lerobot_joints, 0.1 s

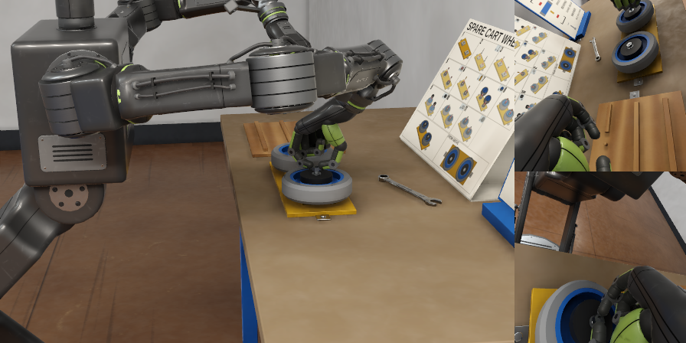R joints 99 25 -101 80 136 -87 -96, 427 -62 52, 1 0 -100, -84 55 -1, 2, tips 18 34 105, 19 58 107, 7 44 68, -10 40 61, -21 40 55. L joints 130 80 -120 97 124 -72 -46, 425 370 120, -1 -1 -100, -50 86 0, 11, tips 17 -28 106, 17 -66 108, 6 -44 74, -9 -40 66, -21 -39 59. Torso joints 331. Base. Camera 206 -1455 508, 8 95 -31, 100 -9 -2
{"right_j1.pos": 99.2, "right_j2.pos": 24.5, "right_j3.pos": -101.4, "right_j4.pos": 80.1, "right_j5.pos": 136.3, "right_j6.pos": -86.7, "right_j7.pos": -95.8, "right_grip.pos": 2, "right_thumb_x.pos": 17.7, "right_thumb_y.pos": 34.2, "right_thumb_z.pos": 105.5, "right_index_x.pos": 18.9, "right_index_y.pos": 58.2, "right_index_z.pos": 107.5, "right_middle_x.pos": 6.7, "right_middle_y.pos": 43.8, "right_middle_z.pos": 67.6, "right_ring_x.pos": -9.5, "right_ring_y.pos": 40.4, "right_ring_z.pos": 60.6, "right_little_x.pos": -20.7, "right_little_y.pos": 39.6, "right_little_z.pos": 54.7, "left_j1.pos": 129.6, "left_j2.pos": 80.0, "left_j3.pos": -119.6, "left_j4.pos": 97.4, "left_j5.pos": 123.9, "left_j6.pos": -72.0, "left_j7.pos": -45.6, "left_grip.pos": 12, "left_thumb_x.pos": 17.4, "left_thumb_y.pos": -28.4, "left_thumb_z.pos": 106.2, "left_index_x.pos": 17.4, "left_index_y.pos": -66.0, "left_index_z.pos": 107.6, "left_middle_x.pos": 5.9, "left_middle_y.pos": -43.8, "left_middle_z.pos": 74.0, "left_ring_x.pos": -9.5, "left_ring_y.pos": -39.8, "left_ring_z.pos": 65.6, "left_little_x.pos": -21.0, "left_little_y.pos": -39.4, "left_little_z.pos": 59.3, "t1.pos": 331.4, "forward.pos": 0.0, "left.pos": 0.0, "turn_left.pos": 0.0}

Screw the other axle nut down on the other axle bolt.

{"right_j1.pos": 102.0, "right_j2.pos": 33.2, "right_j3.pos": -104.6, "right_j4.pos": 90.7, "right_j5.pos": 135.8, "right_j6.pos": -68.2, "right_j7.pos": -74.0, "right_grip.pos": 0, "right_thumb_x.pos": 18.4, "right_thumb_y.pos": 38.8, "right_thumb_z.pos": 103.3, "right_index_x.pos": 19.8, "right_index_y.pos": 52.1, "right_index_z.pos": 104.4, "right_middle_x.pos": 6.7, "right_middle_y.pos": 43.8, "right_middle_z.pos": 65.5, "right_ring_x.pos": -9.6, "right_ring_y.pos": 40.5, "right_ring_z.pos": 58.2, "right_little_x.pos": -20.8, "right_little_y.pos": 39.6, "right_little_z.pos": 54.2, "left_j1.pos": 129.6, "left_j2.pos": 80.0, "left_j3.pos": -119.6, "left_j4.pos": 97.3, "left_j5.pos": 123.9, "left_j6.pos": -72.0, "left_j7.pos": -45.7, "left_grip.pos": 12, "left_thumb_x.pos": 17.9, "left_thumb_y.pos": -28.0, "left_thumb_z.pos": 106.6, "left_index_x.pos": 17.3, "left_index_y.pos": -65.8, "left_index_z.pos": 107.4, "left_middle_x.pos": 5.8, "left_middle_y.pos": -43.1, "left_middle_z.pos": 73.6, "left_ring_x.pos": -9.5, "left_ring_y.pos": -39.9, "left_ring_z.pos": 65.0, "left_little_x.pos": -21.7, "left_little_y.pos": -39.5, "left_little_z.pos": 58.7, "t1.pos": 331.3, "forward.pos": 0.2, "left.pos": 0.2, "turn_left.pos": 0.0}
